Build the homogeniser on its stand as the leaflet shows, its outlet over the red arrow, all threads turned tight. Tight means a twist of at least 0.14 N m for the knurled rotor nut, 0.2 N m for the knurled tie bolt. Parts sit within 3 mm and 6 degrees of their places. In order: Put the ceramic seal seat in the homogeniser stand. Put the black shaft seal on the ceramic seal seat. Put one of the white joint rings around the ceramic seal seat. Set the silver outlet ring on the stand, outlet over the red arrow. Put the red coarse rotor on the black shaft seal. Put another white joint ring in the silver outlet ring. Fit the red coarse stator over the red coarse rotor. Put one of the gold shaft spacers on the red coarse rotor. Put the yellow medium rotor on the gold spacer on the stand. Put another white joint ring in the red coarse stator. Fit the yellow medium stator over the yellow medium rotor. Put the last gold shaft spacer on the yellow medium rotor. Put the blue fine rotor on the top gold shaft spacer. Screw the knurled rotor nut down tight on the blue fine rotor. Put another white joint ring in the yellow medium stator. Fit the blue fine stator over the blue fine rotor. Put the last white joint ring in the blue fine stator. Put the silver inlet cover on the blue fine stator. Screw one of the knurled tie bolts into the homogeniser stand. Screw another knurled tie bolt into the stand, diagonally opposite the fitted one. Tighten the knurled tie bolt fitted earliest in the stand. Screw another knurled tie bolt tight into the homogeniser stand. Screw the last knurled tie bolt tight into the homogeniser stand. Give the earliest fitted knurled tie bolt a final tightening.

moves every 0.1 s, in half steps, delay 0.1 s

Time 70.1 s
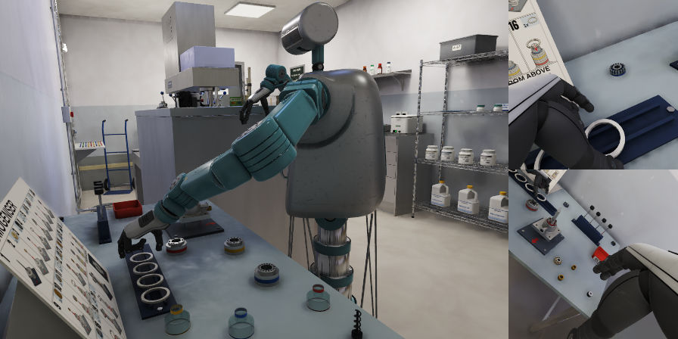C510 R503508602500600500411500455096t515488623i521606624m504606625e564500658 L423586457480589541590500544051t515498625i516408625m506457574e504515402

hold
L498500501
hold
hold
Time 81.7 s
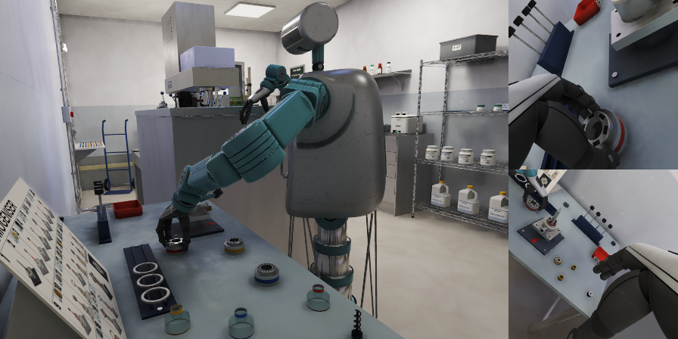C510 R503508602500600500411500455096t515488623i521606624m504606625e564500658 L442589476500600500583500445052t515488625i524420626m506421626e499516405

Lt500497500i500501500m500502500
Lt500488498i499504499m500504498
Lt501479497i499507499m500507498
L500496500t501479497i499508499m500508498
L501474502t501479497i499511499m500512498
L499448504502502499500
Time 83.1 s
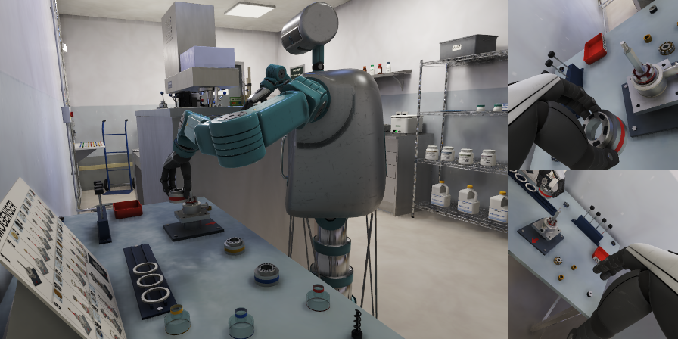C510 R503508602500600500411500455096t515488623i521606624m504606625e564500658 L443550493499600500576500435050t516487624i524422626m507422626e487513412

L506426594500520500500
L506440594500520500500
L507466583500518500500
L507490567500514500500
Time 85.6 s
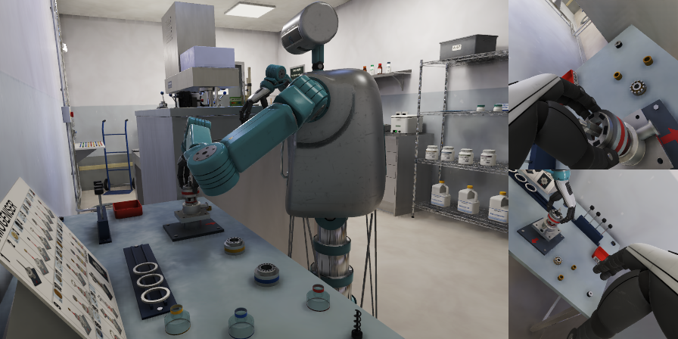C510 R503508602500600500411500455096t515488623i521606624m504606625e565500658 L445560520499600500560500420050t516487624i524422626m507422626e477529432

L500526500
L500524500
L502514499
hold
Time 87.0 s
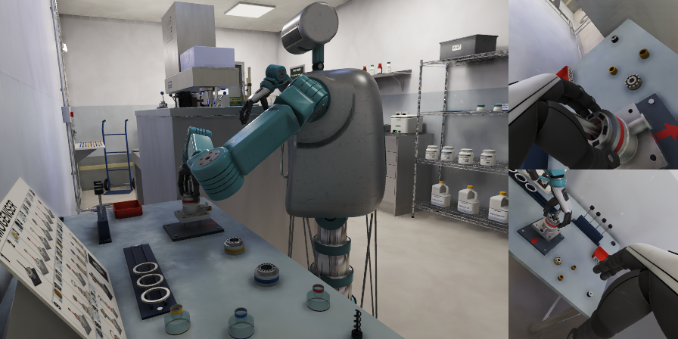C510 R503508602500600500411500455096t515488623i521606624m504606625e565500658 L445566520499600500560501420055t515489624i524419626m507420626e479531431

Li500491500m500490500
Lt500505500
Lm500497500
hold
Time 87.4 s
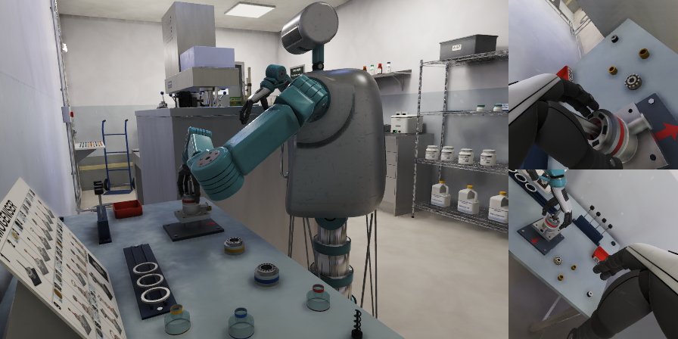C510 R503508602500600500411500455096t515488623i521606624m504606625e565500658 L445566520499600500560501420072t515497625i524410626m507410626e479531431

hold
L500484500
L500458500
L500428500
L500402500
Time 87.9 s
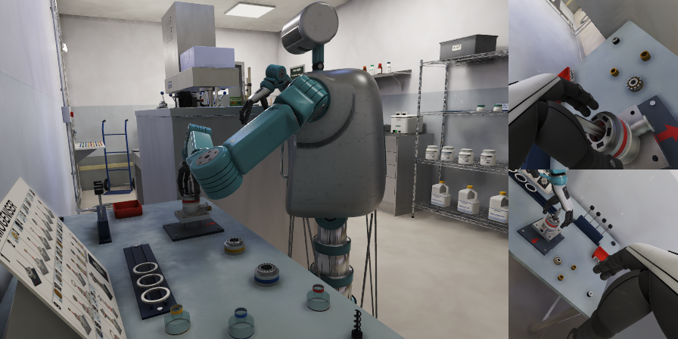C510 R503508602500600500411500455096t515488623i521606624m504606625e565500658 L445562520499600500560501420072t515497625i524410626m507410626e478530432

L499398504t500495500i500504500m500505500
L498412509500496500500t500489500i500510500m500511500
L491438527500486500500t500488500i500511500m500512500
L482462555499474498500t500489500i500511500m500511500
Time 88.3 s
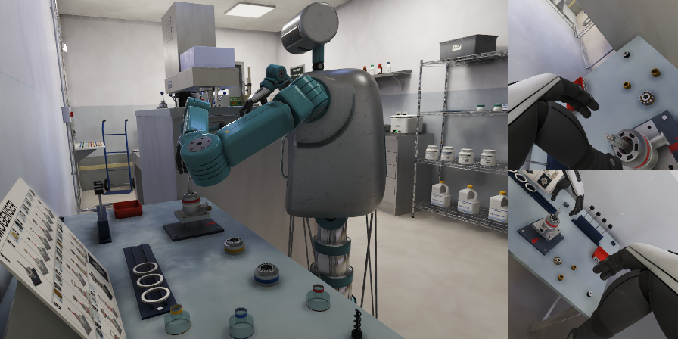C510 R503508602500600500411500455096t515488623i521606624m504606625e565500658 L445541521499600501562501422058t515490625i524417626m507417626e470522438

L472488583499460498500t500497500i500505500
L465510604500450500500t500498500i500504500e465502624
L463534612501446502500t500501500
L465552610501446502500t500495499i499504499m500503499
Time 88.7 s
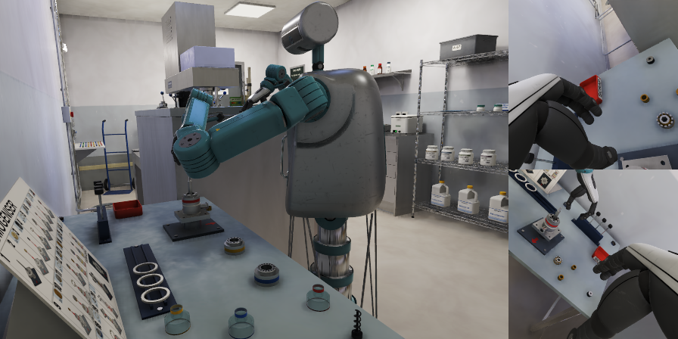C510 R503508602500600500411500455096t515488623i521606624m504606625e564500658 L440539536500600500580500439044t515484625i524424626m507425626e464522455

L466568601501450502500t500498500i500501500m500500499
L470582592501454502500t500498500m500499500
L473596580501460502500
L477608567501466502500i500499500
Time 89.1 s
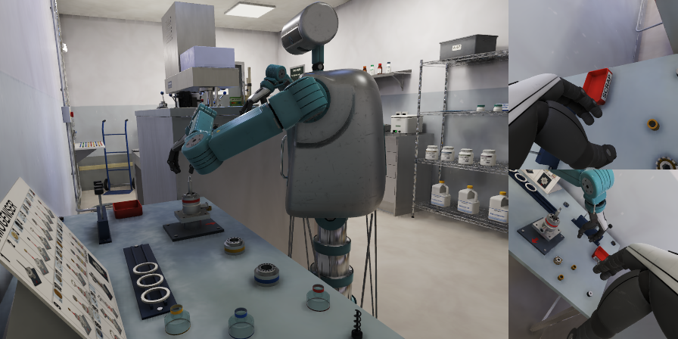C510 R503508602500600500411500455096t515488623i521606624m504606625e564500658 L433552557501600500596499472040t515481624i524426626m507426625e465526481

L483614551501474502500e535524563
L487616535501484504500e534524546
L491604519501490504500e527520530
L496580509e515512516
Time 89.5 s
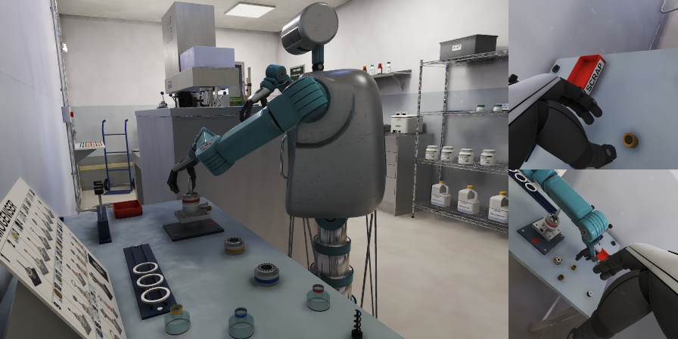C510 R503508602500600500411500455096t515488623i521606624m504606625e564500658 L429577569500600499600500492041t515481624i524425626m507425626e474531497

L499550502e505504505
L500522500e500502500
hold
hold
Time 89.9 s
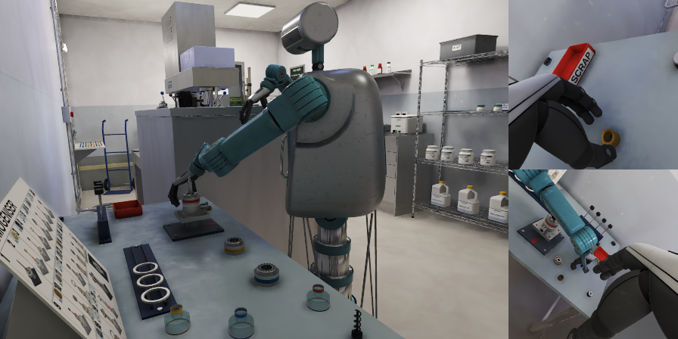C510 R503508602500600500411500455096t515488623i521606624m504606625e564500658 L429586570499600500600501493041t515481624i524425626m507425626e475531498

hold
L500512500499500498500t500495500i500506500m500506500
L502524499e501500502
L502526499t500495500i500506500m500506500e500498500
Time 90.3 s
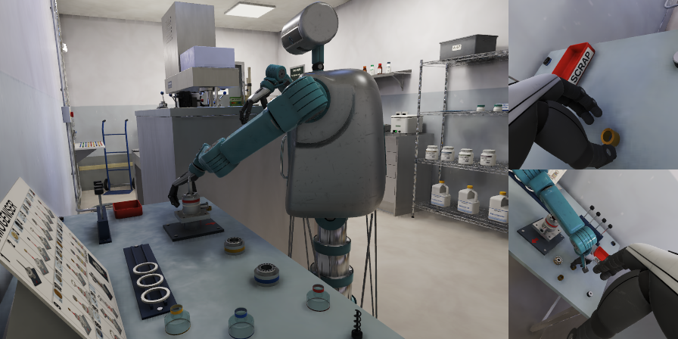C510 R503508602500600500411500455096t515488623i521606624m504606625e564500658 L429587570500600499600500493036t516479624i524428626m507428626e475532498

L499520498502498499500t500494500i500506500m500506500e498498499
L499512498t500489500i500510500m500510500e500498500
Lt499489500m500511500
Lt499493500i500507500m500506500
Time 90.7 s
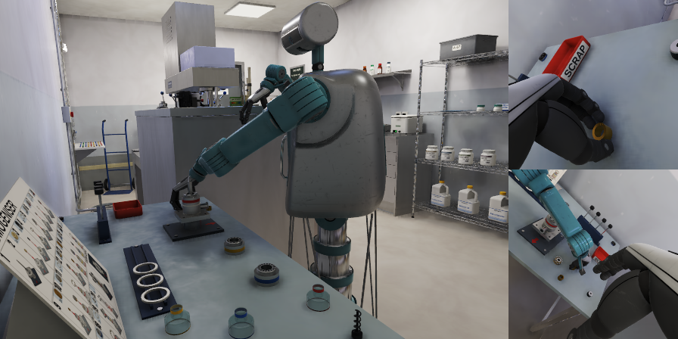C510 R503508602500600500411500455096t515488623i521606624m504606625e564500658 L429591570500600500600500494018t516470625i524437626m507437626e475531498

Lt500498499i499503499m500502499
Lt501493497i499505498m499503497
Lt502487496i499506498m499505497
Lt502486496i499506498
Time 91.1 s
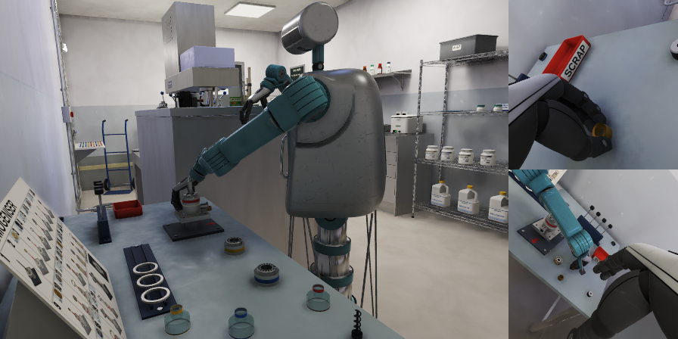C510 R503508602500600500411500455096t515488623i521606624m504606625e565500658 L429591570500600500600500494016t515470625i524439626m506439626e475531498

L500496500t502486496i499507498m500506498
L501476498500502500500i498508497
L504450491500504500500t501487496
L509424474500508500500
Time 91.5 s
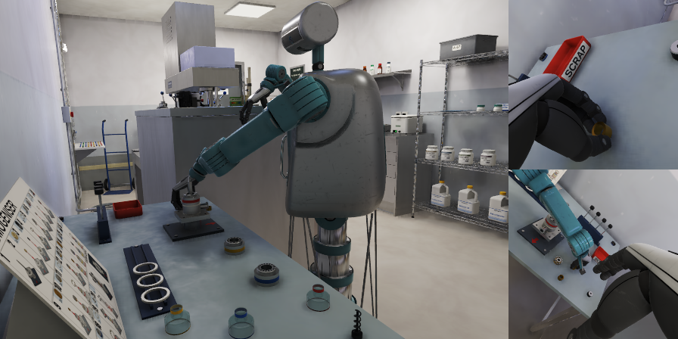C510 R503508602500600500411500455096t515488623i521606624m504606625e565500658 L429589570500600500600500493014t516468624i524439626m506440625e474531497

L514408454500514500500
L519402436500518500500e459476414
L523404427498522499500e464470408
L526408422498524499500e472468408
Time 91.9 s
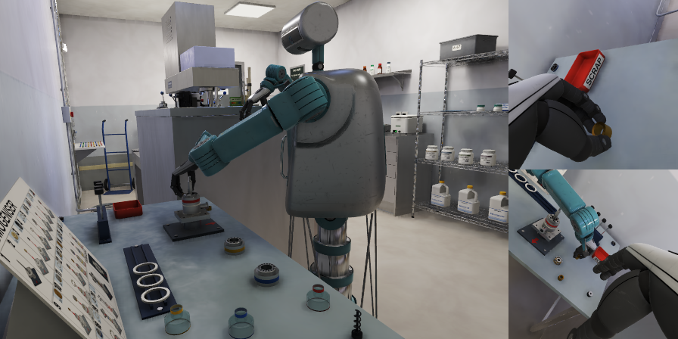C510 R503508602500600500411500455096t515488623i521606624m504606625e564500658 L432569559499600501598501483014t515468624i524439626m506440625e465526479

L527410420498524499500e480468408
L528416415498524499500e486468406
L529420413498526499500e492466405
L531424410499528498500e501464400
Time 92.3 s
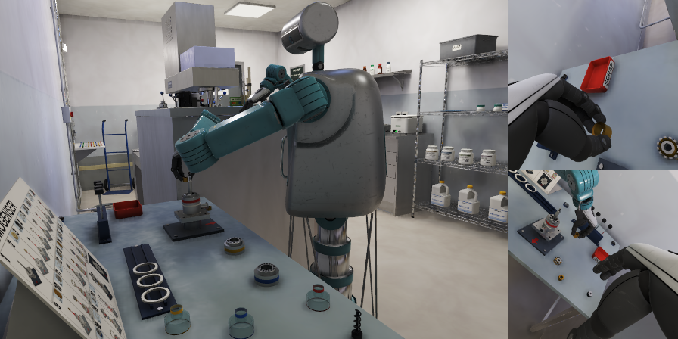C510 R503508602500600500411500455096t515488623i521606624m504606625e565500658 L437553545499600500595501468014t515468624i524439626m506440625e462521465

L530432408499528498500
L528454417498526499500
L522476431498520499500
L515502456499514498500
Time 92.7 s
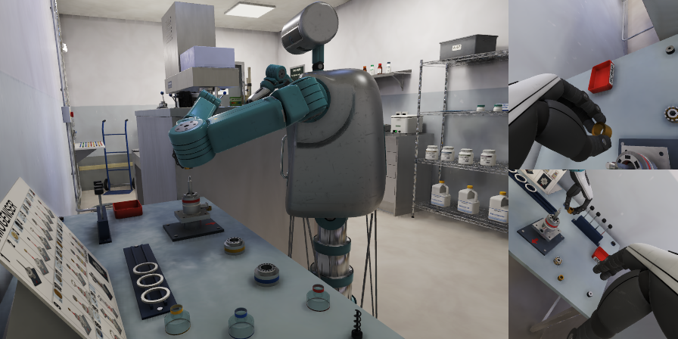C510 R503508602500600500411500455096t515488623i521606624m504606625e565500658 L444539524499600500586501449014t515468624i524439626m506440625e465514440

L507520475499508498500
L503520489
hold
hold
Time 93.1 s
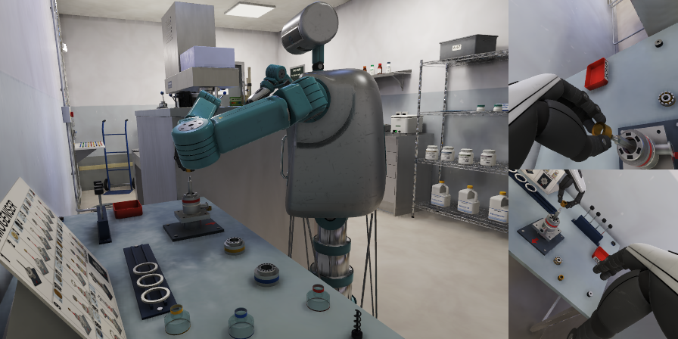C510 R503508602500600500411500455096t515488623i521606624m504606625e565500658 L446542520500600500583500444014t515468624i524439626m506440625e468515436

hold
L500520500502500499500
L500542500
L499546498502500499500
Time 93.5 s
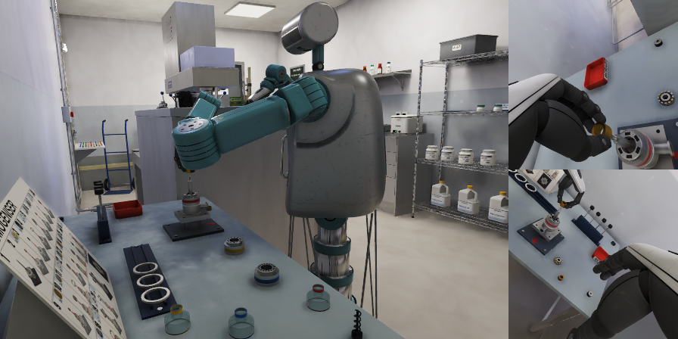C510 R503508602500600500411500455096t515488623i521606624m504606625e565500658 L446543520500600500583500444014t515468624i524439626m506440625e468515435

L499540498
L500544500
L501552502
L500546500
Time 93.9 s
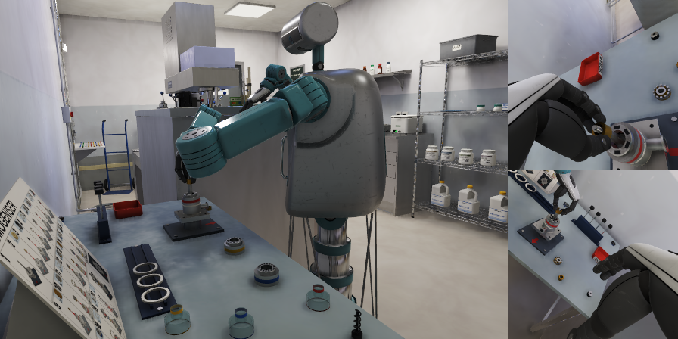C510 R503508602500600500411500455096t515488623i521606624m504606625e565500658 L445552519500600501583500444014t515468624i524439626m506440625e471520434

L502536499
L500520500
hold
hold
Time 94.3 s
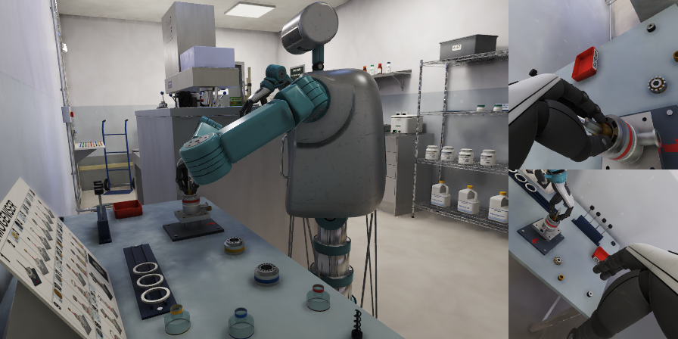C510 R503508602500600500411500455096t515488623i521606624m504606625e565500658 L445560520500600501583501444014t515468624i524439625m506440625e473523433

hold
Lt500494498i499504499m500503499
Lt501500500i500501500m500501500
Lt500501500i500499500m500499500
Lt500501500i500498500m500498500
Lt500501500i500497500m500497500
